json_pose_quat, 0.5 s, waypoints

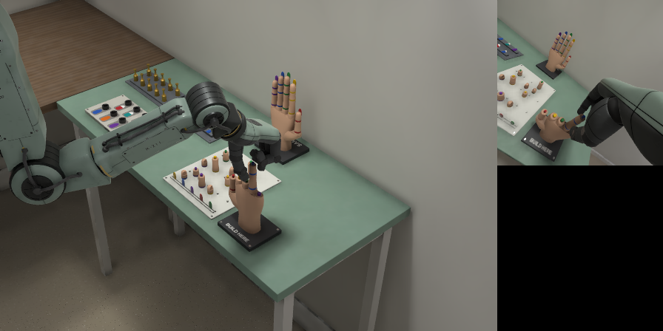R 552 -19 183, 4 -1 -100, 95 31 3, 17, tips 19 31 148, 20 81 150, 8 53 89, -13 49 80. Base. Camera 74 -1067 1066, 32 73 -60, 91 -41 0
{"arm": {"position": [0.552, -0.019, 0.183], "rotation": [0.016, 0.588, 0.809, 0.008], "gripper": 0.017, "thumb": [0.019, 0.031, 0.148], "index": [0.020, 0.081, 0.150], "middle": [0.008, 0.053, 0.089], "ring": [-0.013, 0.049, 0.080]}, "base": [0.000, 0.000, 0.000]}

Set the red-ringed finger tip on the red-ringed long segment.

{"arm": {"position": [0.552, -0.016, 0.209], "rotation": [0.049, 0.569, 0.821, -0.020], "gripper": 0.016}, "base": [0.000, 0.000, -0.001]}
